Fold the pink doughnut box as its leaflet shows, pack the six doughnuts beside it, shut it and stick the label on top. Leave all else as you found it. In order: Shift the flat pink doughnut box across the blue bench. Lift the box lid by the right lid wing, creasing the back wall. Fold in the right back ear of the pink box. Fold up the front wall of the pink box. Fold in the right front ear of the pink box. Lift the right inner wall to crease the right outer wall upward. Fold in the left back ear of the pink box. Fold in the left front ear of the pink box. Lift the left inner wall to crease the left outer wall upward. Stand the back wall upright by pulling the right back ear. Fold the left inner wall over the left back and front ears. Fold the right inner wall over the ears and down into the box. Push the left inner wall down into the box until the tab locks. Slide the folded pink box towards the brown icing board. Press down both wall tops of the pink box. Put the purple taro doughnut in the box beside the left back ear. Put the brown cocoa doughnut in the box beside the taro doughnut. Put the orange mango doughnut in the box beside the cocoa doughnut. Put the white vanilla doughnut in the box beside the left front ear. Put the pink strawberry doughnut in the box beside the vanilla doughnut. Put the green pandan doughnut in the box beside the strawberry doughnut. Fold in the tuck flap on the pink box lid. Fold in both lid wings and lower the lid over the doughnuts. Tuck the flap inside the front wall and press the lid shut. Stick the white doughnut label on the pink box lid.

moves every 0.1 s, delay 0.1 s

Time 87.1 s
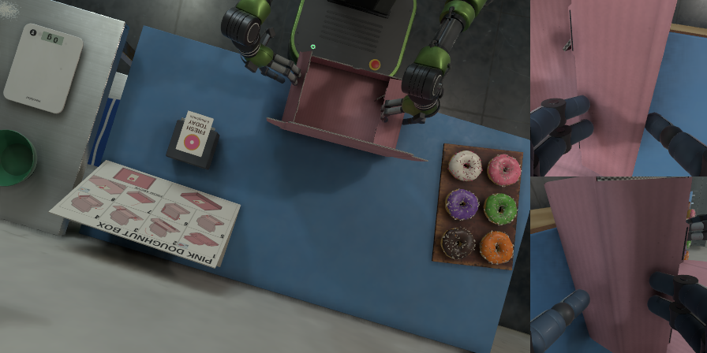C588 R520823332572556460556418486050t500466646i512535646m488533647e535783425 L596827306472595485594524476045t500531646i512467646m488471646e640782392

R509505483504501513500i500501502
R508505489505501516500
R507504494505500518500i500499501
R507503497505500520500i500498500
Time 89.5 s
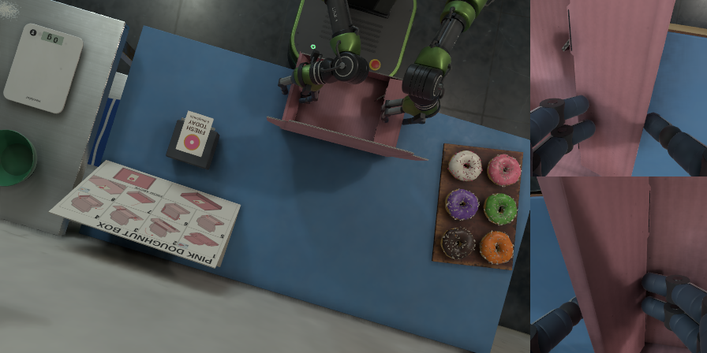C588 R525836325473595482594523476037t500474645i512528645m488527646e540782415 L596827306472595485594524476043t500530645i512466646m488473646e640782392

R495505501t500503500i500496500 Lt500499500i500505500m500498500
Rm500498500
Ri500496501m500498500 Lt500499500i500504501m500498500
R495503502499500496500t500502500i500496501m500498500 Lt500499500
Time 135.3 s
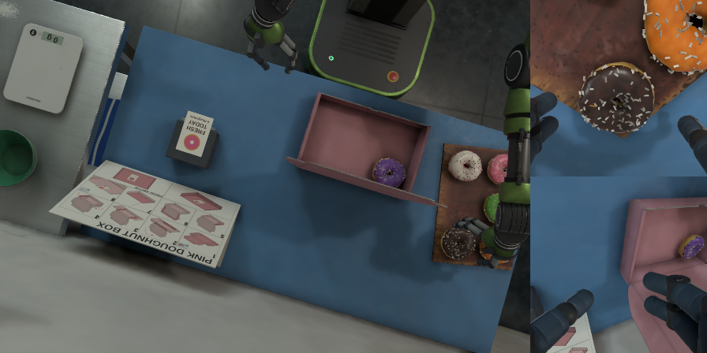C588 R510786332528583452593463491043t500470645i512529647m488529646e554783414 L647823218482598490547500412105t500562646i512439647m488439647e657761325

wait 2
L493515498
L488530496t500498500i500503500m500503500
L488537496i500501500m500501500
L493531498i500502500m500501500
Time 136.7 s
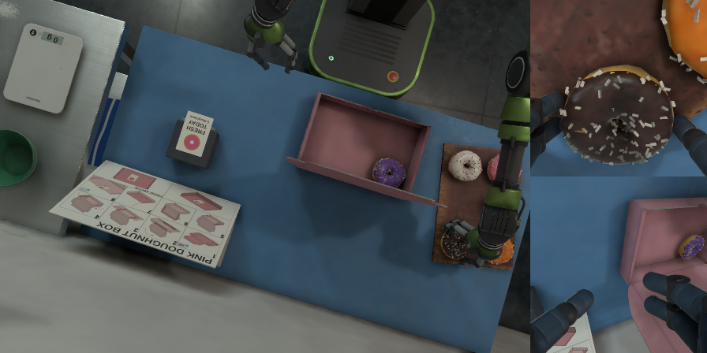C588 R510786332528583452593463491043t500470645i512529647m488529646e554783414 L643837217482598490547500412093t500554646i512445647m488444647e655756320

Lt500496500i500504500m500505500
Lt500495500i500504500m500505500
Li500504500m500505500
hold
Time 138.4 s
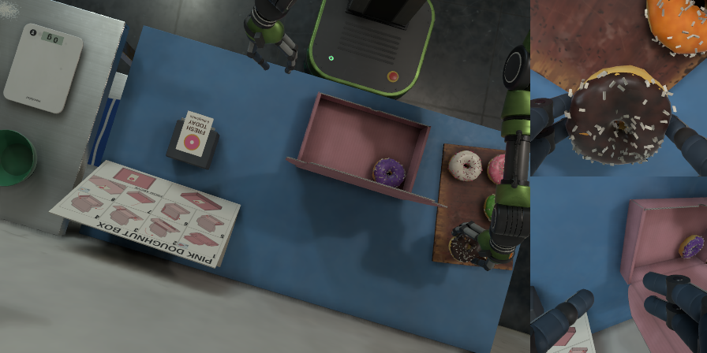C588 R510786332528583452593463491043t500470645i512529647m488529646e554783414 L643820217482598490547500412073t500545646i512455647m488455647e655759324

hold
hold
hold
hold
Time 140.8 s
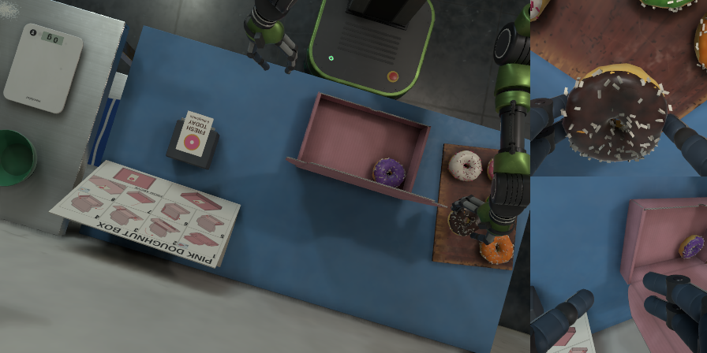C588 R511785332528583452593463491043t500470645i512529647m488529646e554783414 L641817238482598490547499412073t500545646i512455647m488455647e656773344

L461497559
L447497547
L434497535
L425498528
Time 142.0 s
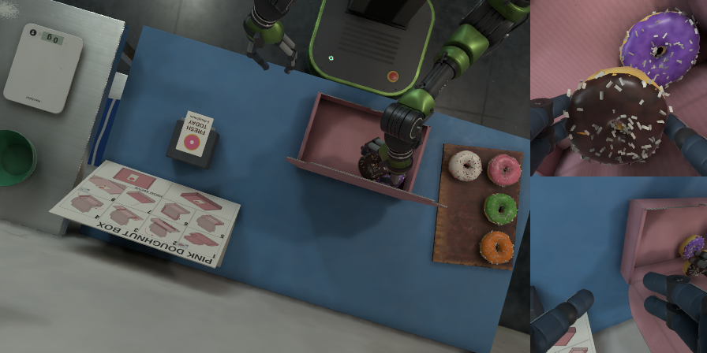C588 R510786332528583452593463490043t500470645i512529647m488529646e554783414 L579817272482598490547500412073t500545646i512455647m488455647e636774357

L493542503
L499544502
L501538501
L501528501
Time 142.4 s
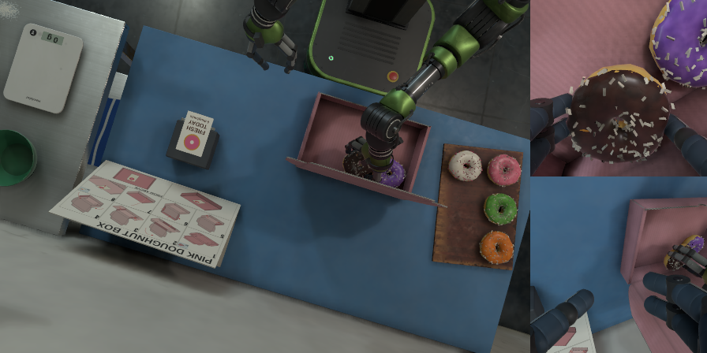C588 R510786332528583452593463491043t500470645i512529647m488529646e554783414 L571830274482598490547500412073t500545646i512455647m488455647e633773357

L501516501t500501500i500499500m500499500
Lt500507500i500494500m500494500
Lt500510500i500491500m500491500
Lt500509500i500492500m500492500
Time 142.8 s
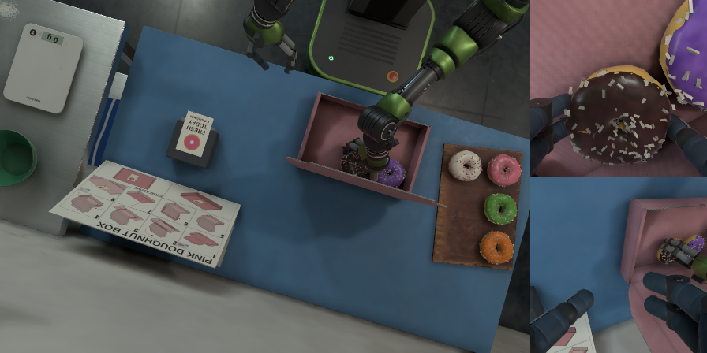C588 R510786332528583452593463491043t500470645i512529647m488529646e554783414 L571838274482598490547500412079t500548646i512452647m488452647e633773356

Lt500507500m500494500
L501496500t500503500m500498500
L501480500t500500499
L502462500t500499500
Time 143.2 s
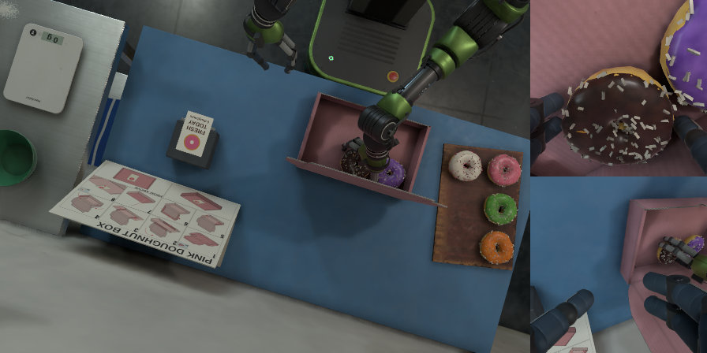C588 R510786332528583452593463491043t500470645i512529647m488529646e554783414 L571838274482598490547500412096t500558646i512445647m488444647e633773356

L504451500
L510451499500500501500
L528462494499499502500
L549474489499498503500t500502500i500498500m500498500
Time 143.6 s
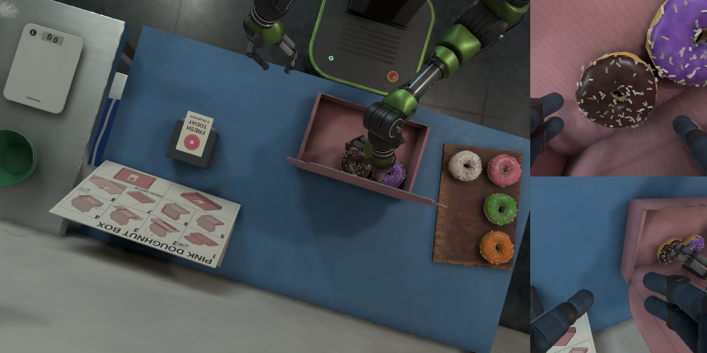C588 R510786332528583452593463491043t500470645i512529647m488529646e554783414 L572824274482598490547500412095t500557646i512445647m488444647e634774357

L568486485498497503500
L577493483498497504500
L581496483498497504500
L582497482497497504500t500503500i500497500m500498500
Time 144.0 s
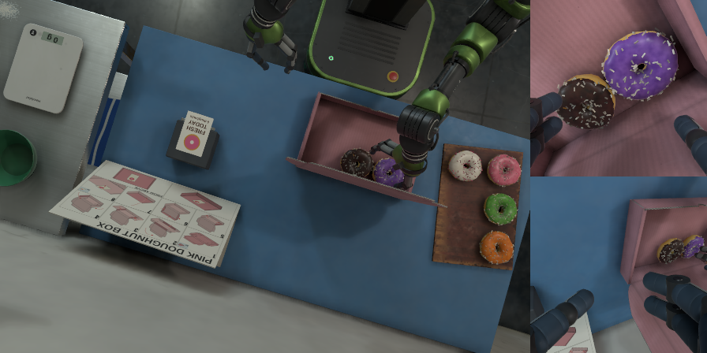C588 R510786332528583452593463491043t500470645i512529647m488529646e554783414 L591817270478597488549500413098t500558646i512443647m488443647e644778361

L582497482497497503500
L581498481497497503500
L578499478498497503500
L574501473498497503500
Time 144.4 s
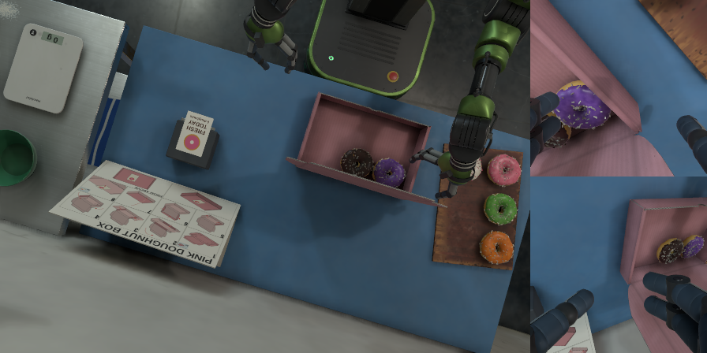C588 R510786332528583452593463491043t500470645i512529647m488529646e554783414 L618816264474595484552500415103t500561646i512441647m488441647e655780366

L569503464498496502500
L565505455498496501500
L560508447499496501500
L556509441499496500500
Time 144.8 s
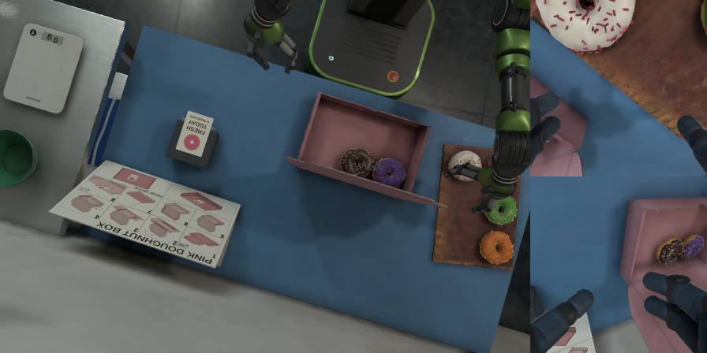C588 R510786332528583452593463491043t500470645i512529647m488529646e554783414 L642817253472594482555501417103t500561646i512440647m488441647e659780362

L553510438499496500500
L552510437499496499500t500501500i500499500m500498500
L551510437499496499500
L548509441500496499500
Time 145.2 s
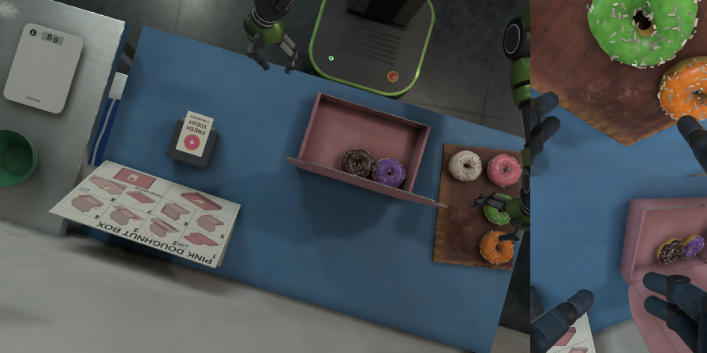C588 R510786332528583452593463491043t500470645i512529647m488529646e554783414 L661821232472594480559501419104t500561646i512440647m488441647e664773344

L534505458
hold
hold
L500499501
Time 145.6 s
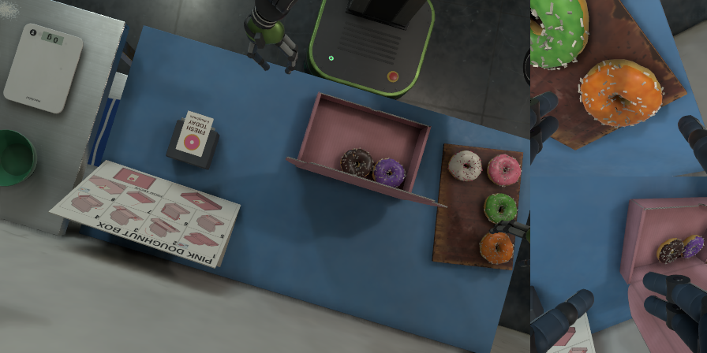C588 R511786332528583452593464490043t500470645i512529647m488529646e554783414 L675824216473594480562501421105t500562646i512440647m488439647e669762327

hold
hold
L493514497
L489528493t500497499i500502499m500502499
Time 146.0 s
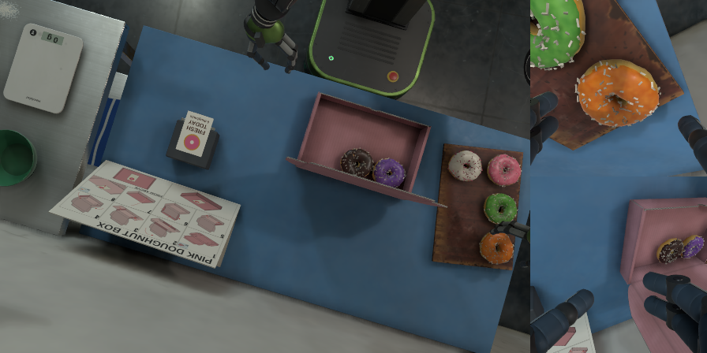C588 R511786333528583452593463491043t500470645i512529647m488529646e554783414 L675824216473594479562500421105t500562646i512440647m488439647e669762327

L489535494t500498500i500501500m500501500
L493530497499500500500t500498500i500501500m500501500
L497519501i500501500m500501500
L499508502
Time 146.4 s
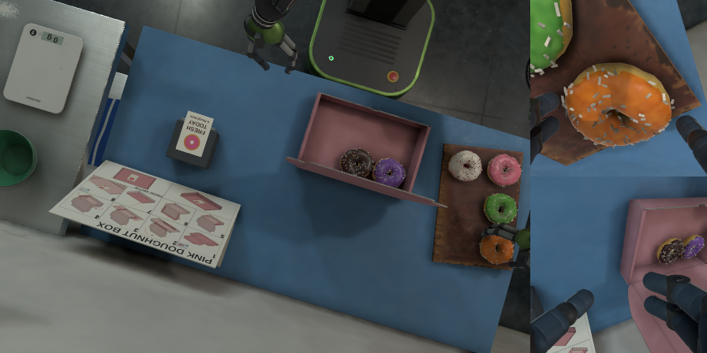C588 R511786332528583452593464490043t500470645i512529647m488529646e554783414 L672833214473594480562501421102t500560646i512441647m488441647e668759323

hold
Lt500496500i500503500m500503500
Lt500488500i500511500m500511500
Li500511500m500511500
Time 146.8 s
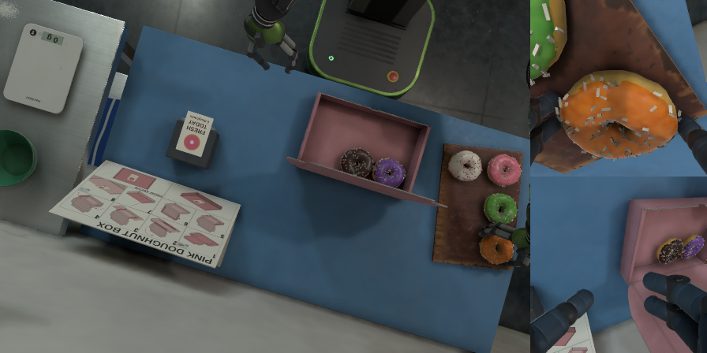C588 R511785332528583452593464491043t500470645i512529647m488529646e554783414 L672836214473594479562500421100t500559646i512442647m488442647e668758322

Lt500489500i500511500m500511500
Lt500498500i500501500m500501500
Lt500498500i500502500m500501500
L500498501t500497500i500502500m500501500
L500493501
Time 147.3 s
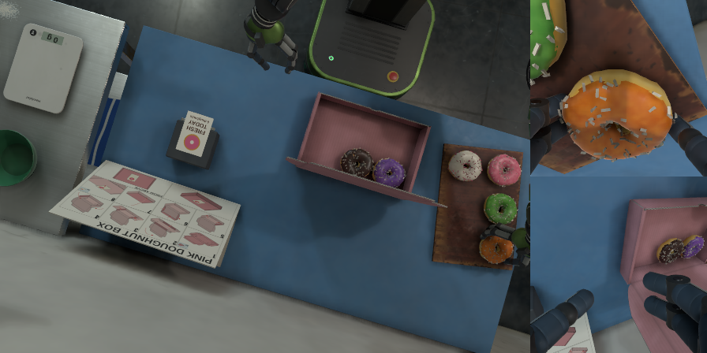C588 R511786332528583452593464491043t500470645i512529647m488529646e554783414 L672836214473594479562500421081t500550646i512451647m488451647e668758322

L500486501t500497500
L500475501
L500465501
L500458501
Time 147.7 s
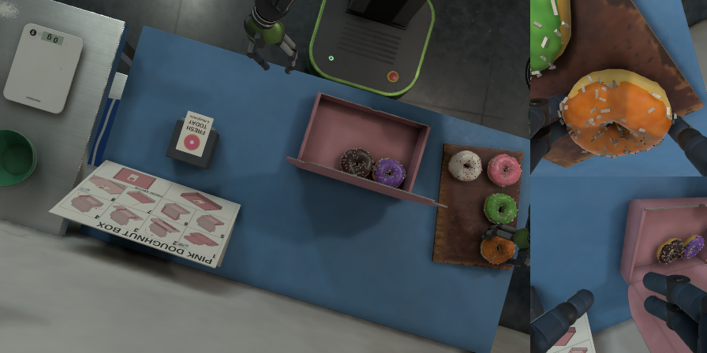C588 R511786332528583452593464490043t500470645i512529647m488529646e554783414 L672833214473594479562500421080t500549646i512451647m488451647e668759324

L500458501
L500470502
L500483501
L500494501
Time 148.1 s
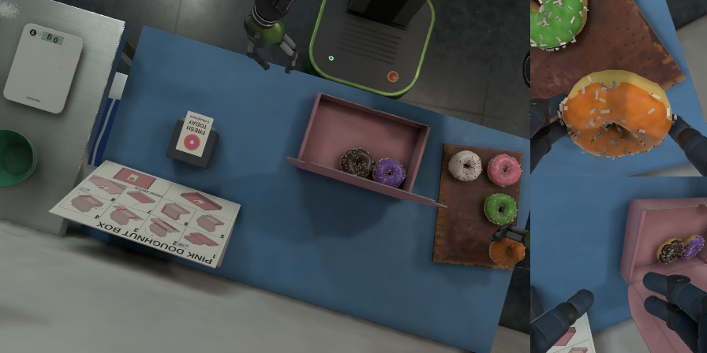C588 R511786332528583452593464491043t500470645i512529647m488529646e554783414 L672820214473594479562500421080t500549646i512451647m488451647e668761326

hold
hold
hold
hold
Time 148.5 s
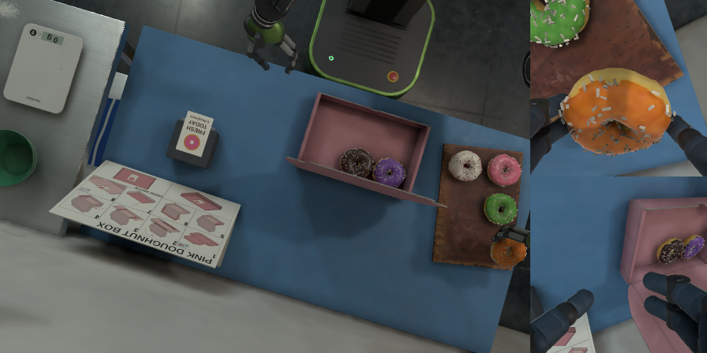C588 R511786332528583452593464490043t500470645i512529647m488529646e554783414 L672819214473594479562500421080t500549646i512451647m488451647e668761326

hold
hold
hold
hold
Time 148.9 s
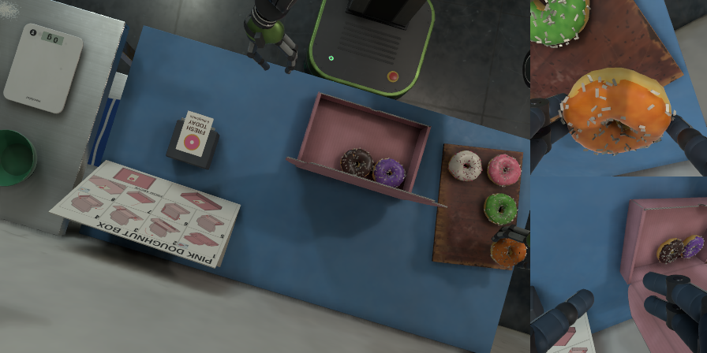C588 R511786332528583452593464491043t500470645i512529647m488530646e554783414 L672819214473594479562500421080t500549646i512451647m488451647e668761326

hold
L497499505
L484498523501503499500
L469497544501506498500
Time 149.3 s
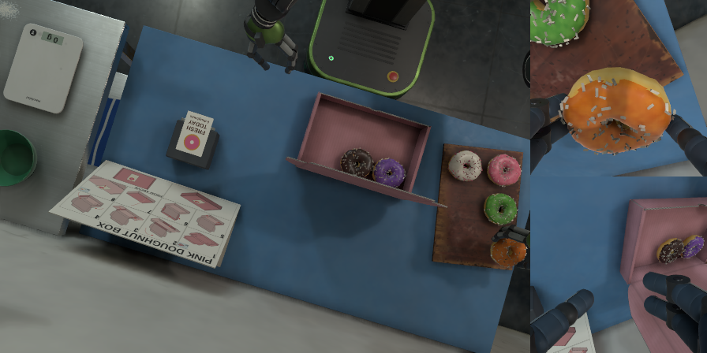C588 R511786332528583452593464491043t500470645i512529647m488529646e554783414 L672819214473594479562500421080t500549646i512451647m488451647e668761326

L458496561501508498500
L454495568501509498500
L453494570502509498500
L452495568502509498500
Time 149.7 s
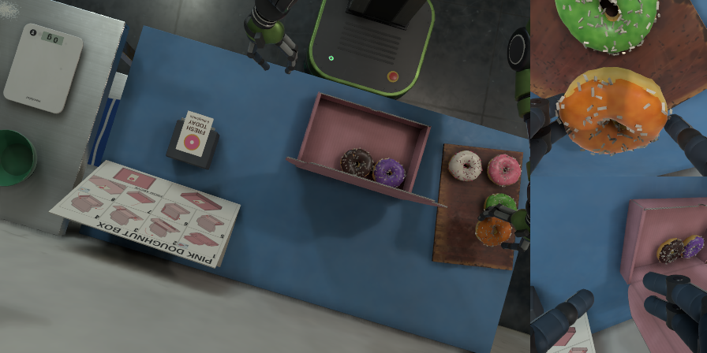C588 R511786332528583452593464490043t500470645i512529647m488529646e554783414 L659818231474595482556499417080t500549646i512451647m488451647e663772342

L449496564502508498500
L445497558502507498500
L440497550502506499500
L434498542
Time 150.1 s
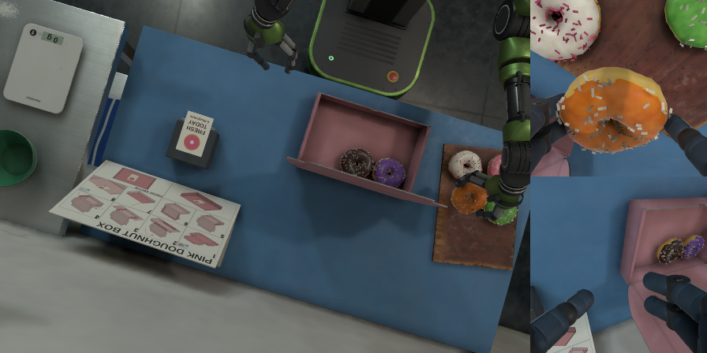C588 R510786332528583452593464490043t500470645i512529647m488529646e554783414 L642816252475596486548499412080t500549646i512451647m488451647e659779360

L429498533501503500500m500502500
L424499527
L422499523
L421499522
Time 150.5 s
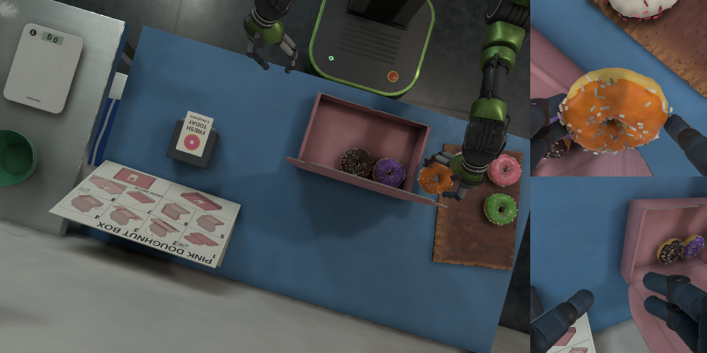C588 R510786332528583452593464490043t500470645i512529647m488529646e554783414 L622816263476596487544500410080t500549646i512451647m488451647e655780366

L421499521
L420498521
L420498521
L421498522
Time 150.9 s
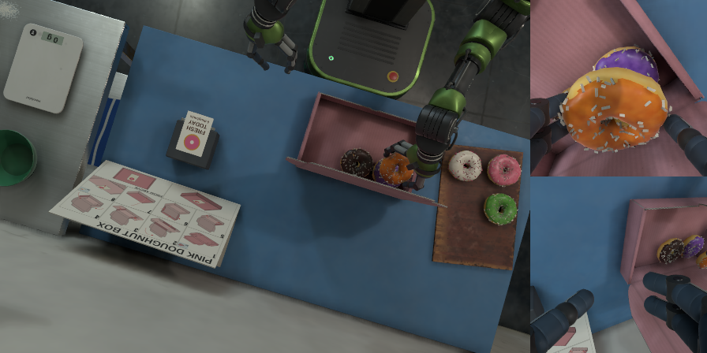C588 R510786332528583452593464490043t500470645i512529647m488530646e554783414 L595816270476596488544500410080t500548646i512451647m488452647e646778363

L421498522
L423500521
L431505519
L443512516
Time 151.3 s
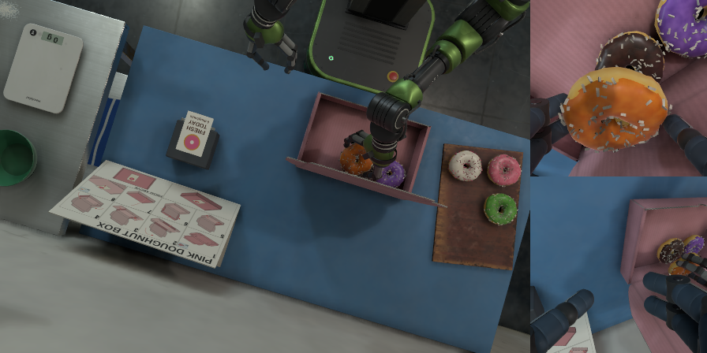C588 R510786332528583452593463490043t500470645i512529647m488529646e554783414 L564816277476596488544500410080t500548646i512451647m488452647e633774358

L463524511
L482534506
L495541503
L501542501
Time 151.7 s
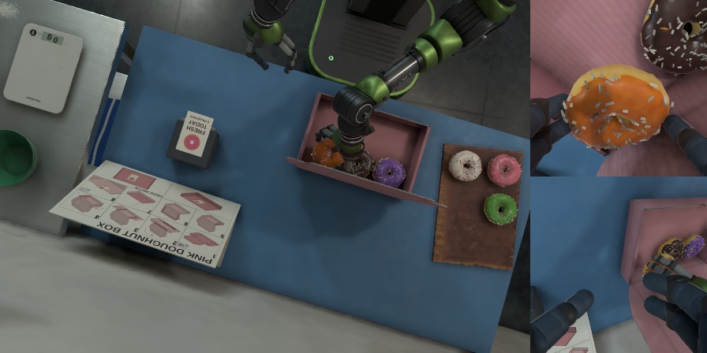C588 R510786333528583452593463490043t500470645i512529647m488529646e554783414 L548823281476596488544500410080t500548645i512451647m488452647e623769356

L502536501
L502527501
L501515501t500501500i500500501m500499500
Lt500505500i500496500m500496500
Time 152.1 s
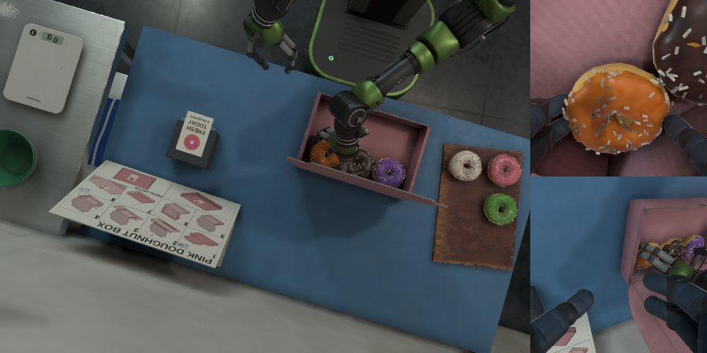C588 R510786332528583452593463491043t500470645i512529647m488529646e554783414 L548836281476596488544500410080t500548645i512452647m488452647e622768355

Lt500507500i500494500m500493500
Lt500506500i500494499m500494500
Lt500504500
L501496500
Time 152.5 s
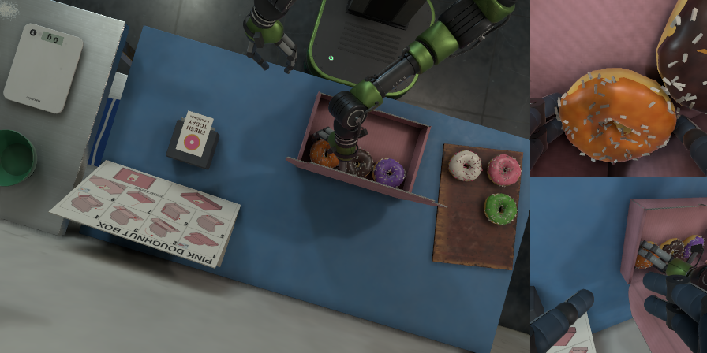C588 R510786333528583452593463491043t500470645i512529647m488529646e554783414 L548838281475596488544500410093t500556645i512446647m488446647e622768355

L501481500
L501464500t500499500i500501500
L503453500t500499500i500501500
L509453500
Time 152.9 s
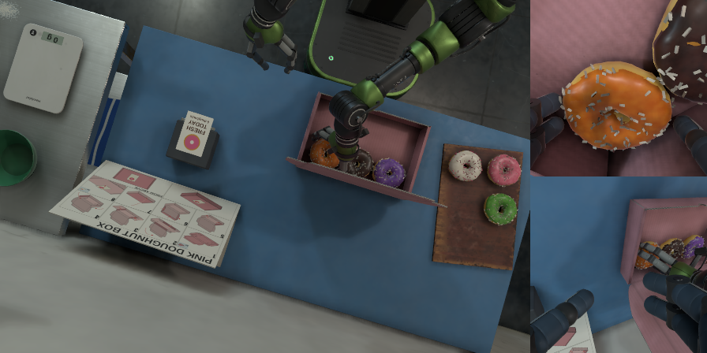C588 R510786332528583452593463491043t500470645i512529647m488529646e554783414 L548833281475596488544500410096t500557645i512444646m488444647e623769356

L525463499501499498500
L543475498
L561488496502499496500
L573497495502500496500t500502500i500498500m500498500
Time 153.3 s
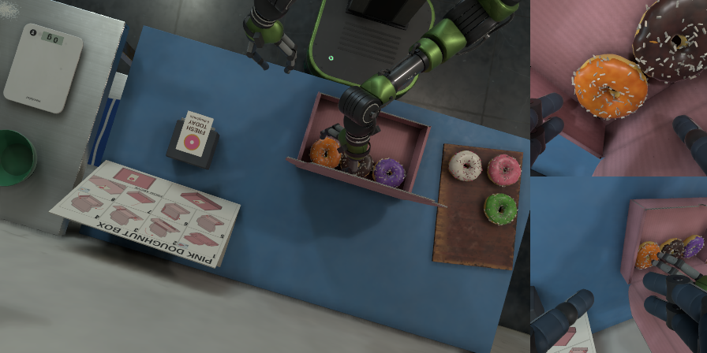C588 R510786333528583452593463491043t500470645i512529647m488529646e554783414 L554819281476596488544500410095t500557645i512444646m488444647e627771357

L578501495502500496500
L579503495502499496500
L579503495502499495500
L579504495502499495500
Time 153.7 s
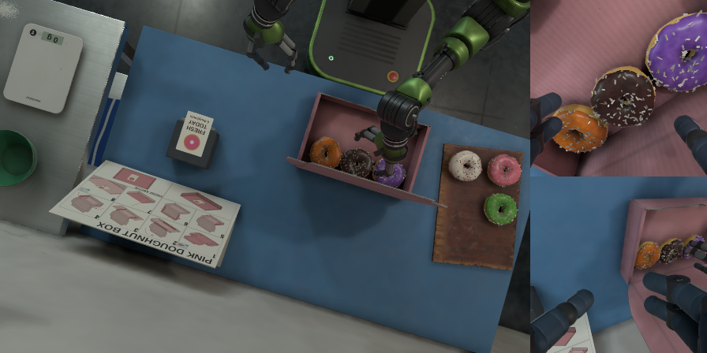C588 R510786332528583452593463491043t500470645i512529647m488529646e554783414 L580819279481598490545500411098t500558645i512443646m488443647e641777363

L579504495502499495500
L579504495502499495500t500502500i500498500m500498500
L579503495502499495500
L579503495502499495500
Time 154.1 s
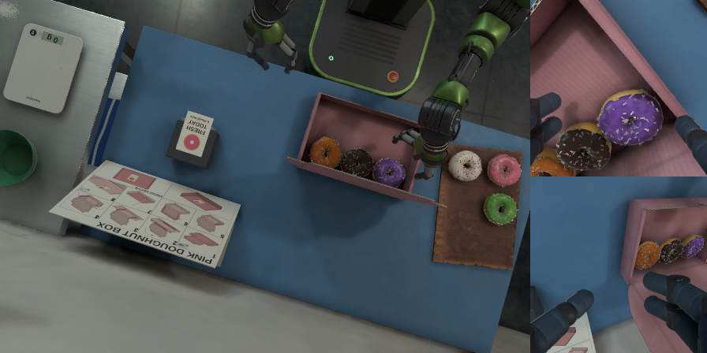C588 R510786332528583452593463491043t500470645i512529647m488529646e554783414 L606820278486599493546500411099t500559645i512442646m488442647e652781369

L579503495502499495500
L579503495502499495500t500502500i500498500m500498500
L579503495502499495500
L575503495502499495500
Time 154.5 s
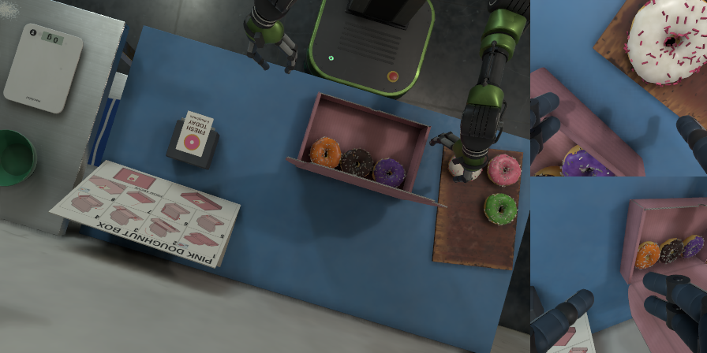C588 R510786332528583452593463491043t500470645i512529647m488529646e554783414 L633822276491599496547500412102t500560646i512441646m488441647e658782374

L553502497
L528501499
hold
hold
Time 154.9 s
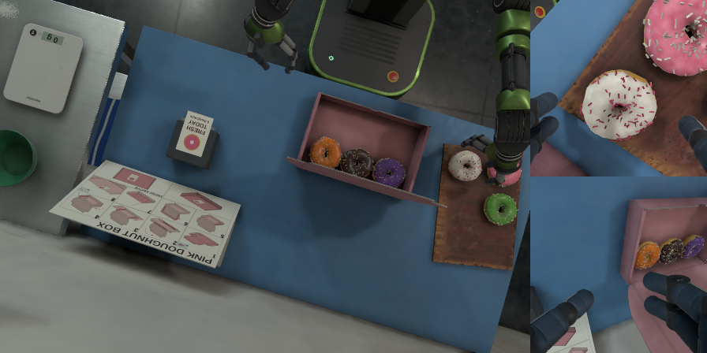C588 R511786332528583452593463491043t500470645i512529647m488529646e554783414 L653823275495600498547500412105t500562646i512440646m488440647e661782376

hold
hold
hold
L494511498
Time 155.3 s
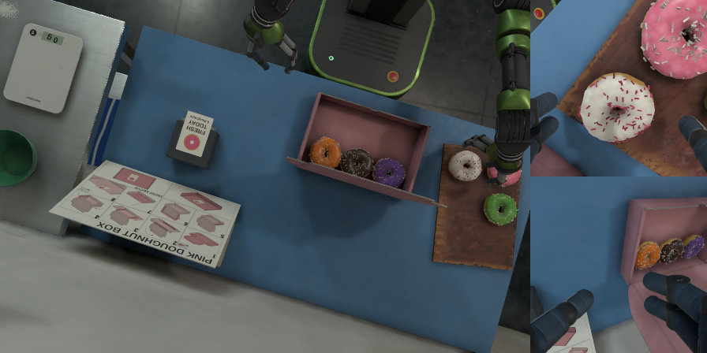C588 R510786332528583452593463491043t500470645i512529647m488529646e554783414 L654823275495600498547500412105t500562646i512440646m488440647e661782376

L489521495
L487528494
L490527495t500498500i500502500m500502500
L494524498m500501500
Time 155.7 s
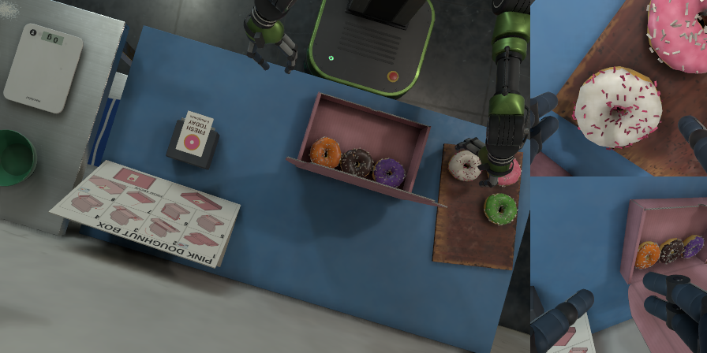C588 R510786332528583452593463491043t500470645i512529647m488530646e554783414 L651828274495600498547500412105t500562646i512440646m488440647e660782375

L498520500t500498500m500502500
L500513501t500498500i500503500
Lt500499500i500501500
hold
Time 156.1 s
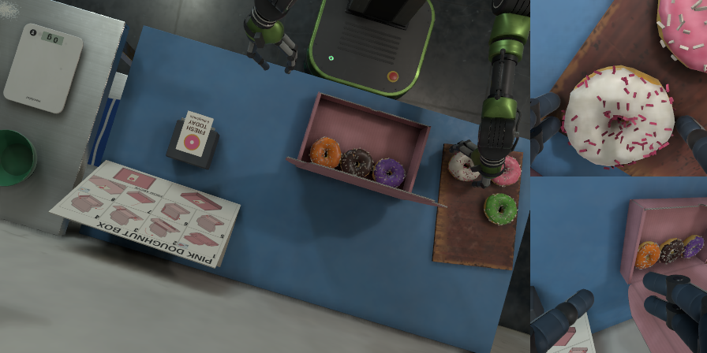C588 R510786332528583452593463491043t500470645i512529647m488529646e554783414 L649836273495600498547500412101t500560646i512442646m488441647e660782375

Lt500496500i500505500m500503500
Lt500488500i500513500m500511500
Lt500488500i500513500m500511500
Lt500488500i500511500m500511500
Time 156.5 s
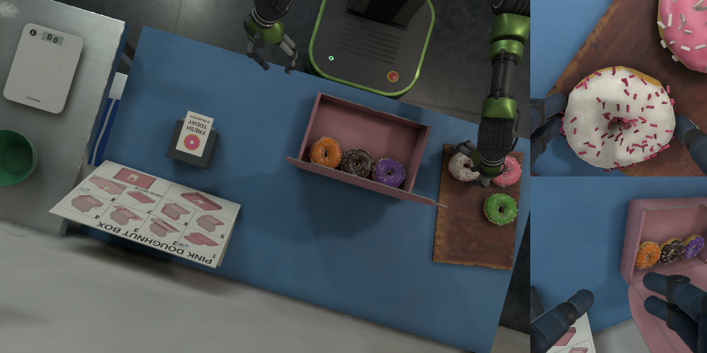C588 R510786332528583452593463491043t500470645i512529647m488529646e554783414 L649836273495600498547500412091t500555646i512448646m488445647e660782375

Lt500495500i500505500m500504500
Lt500495500i500505500m500505500
Lt500495500m500505500
hold
Lm500505500
Lt500498500i500502500m500502500
hold
L500494500t500497500i500503500
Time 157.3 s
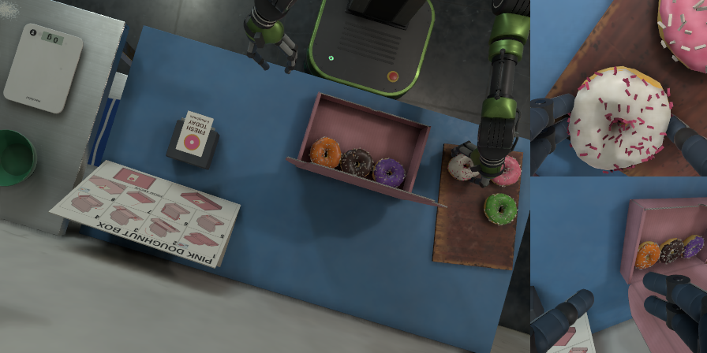C588 R510786332528583452593463491043t500470645i512529647m488529646e554783414 L649836273495600498547500412073t500545646i512456646m488455647e660782375

L500487500t500497500
L500475500
L500465501
L500458501
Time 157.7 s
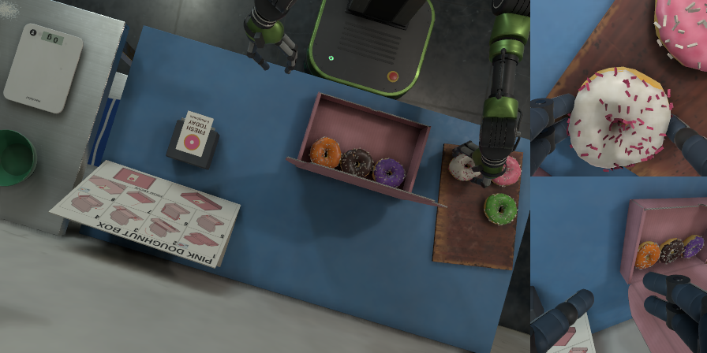C588 R510786332528583452593463491043t500470645i512529647m488529646e554783414 L649833273495600498547500412073t500545646i512456646m488455647e660782375

L500459501
L500470501
hold
hold
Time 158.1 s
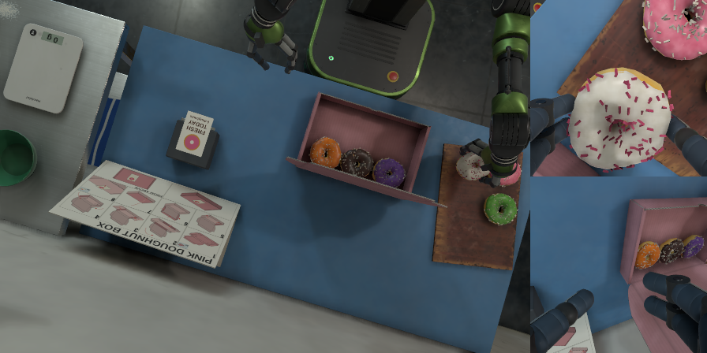C588 R510786332528583452593463491043t500470645i512529647m488529646e554783414 L649820273495600497547500412073t500545646i512456646m488455647e660782373

hold
L501499501
hold
hold
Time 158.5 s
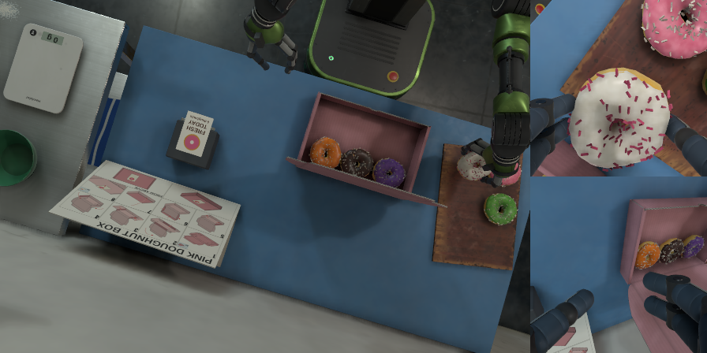C588 R510786332528583452593463491043t500470645i512529647m488529646e554783414 L649819273495600498547500412073t500545646i512456646m488455647e660782373

L475498510
L449496519500499500500
L428495527
L423494529500499500500
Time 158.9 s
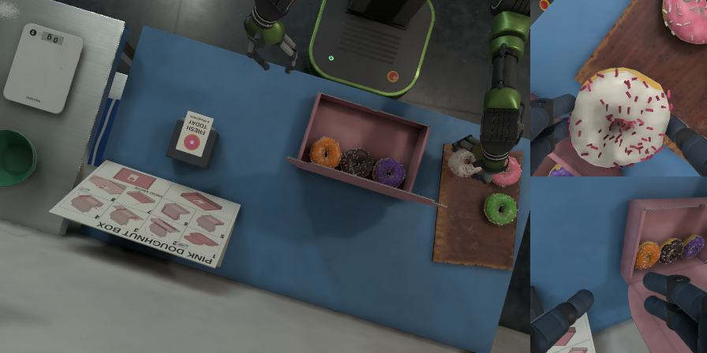C588 R511786332528583452593464490043t500470645i512529647m488529646e554783414 L639818276495600497548500412073t500545646i512456646m488455647e659782373

L422494529500498500500
L424495528
L432501525
L443509521500499501500
